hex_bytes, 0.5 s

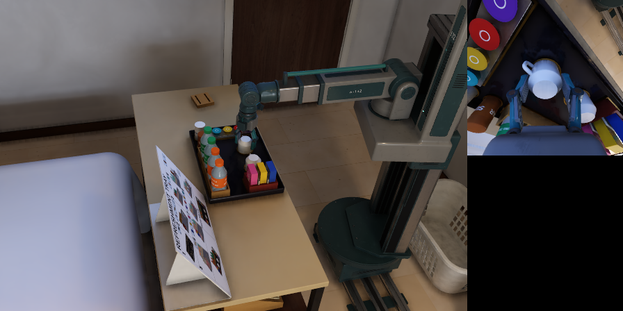R 90 1179 1436, 0 100 0, 86 0 -52, 57. Base. Camera 1225, 2 66 75, 100 -4 0

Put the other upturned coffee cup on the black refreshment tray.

800800794800800800410800800800
